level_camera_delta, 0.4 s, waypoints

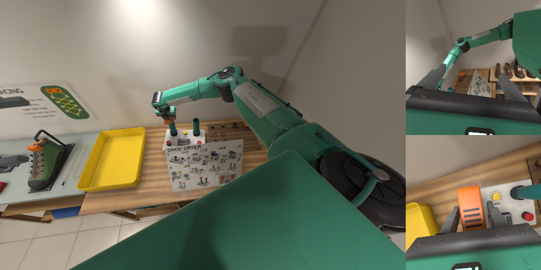R -212 625 624, 1 93 36, 100 0 -1, 55. L -351 196 165, 93 10 36, 30 37 -88, 110. Base. Head -27 52. Camera 858, 0 79 61, 100 0 0

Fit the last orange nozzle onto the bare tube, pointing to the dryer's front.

R524449487499499500506 L500500500500500500500 B500500500
